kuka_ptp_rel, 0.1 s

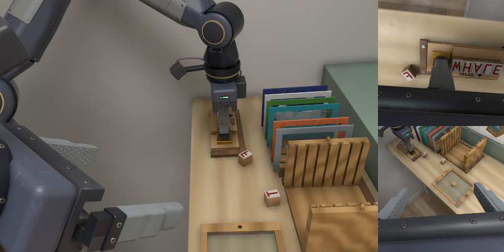R joints -25 -18 -16 125 17 38 126, 377 -138 269, 53 58 -62, 72 -69 -4, 110. L joints 24 39 33 91 -45 64 -155, 505 245 50, 0 0 -100, 4 100 0, 0. Torso joints 458. Camera 451 -374 488, -3 82 -57, 100 -2 -8

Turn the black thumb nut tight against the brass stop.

R: PTP_REL {A1 0.01, A2 -0.05, A3 -0.01, A4 0.03, A5 0.00, A6 0.01, A7 -0.02}
L: PTP_REL {A1 -1.89, A2 -0.37, A3 -2.33, A4 -0.40, A5 1.20, A6 -0.15, A7 9.83}
L: GRIP(0.4)
